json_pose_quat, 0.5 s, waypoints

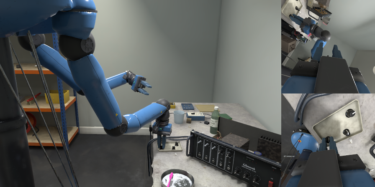R 546 -171 777, 0 0 -100, 50 -87 0, 13. L 606 3 1038, -17 -97 -17, 27 -21 94, 34. Base. Camera -277 -909 1393, 65 71 -28, 74 -67 0
{"right": {"position": [0.546, -0.171, 0.777], "rotation": [0.000, -0.966, -0.257, 0.001], "gripper": 0.013}, "left": {"position": [0.606, 0.003, 1.038], "rotation": [0.627, 0.763, 0.051, -0.151], "gripper": 0.034}, "base": [0.000, 0.000, 0.000]}

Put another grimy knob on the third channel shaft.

{"right": {"position": [0.546, -0.178, 0.829], "rotation": [0.004, -0.973, -0.201, -0.113], "gripper": 0.000}}
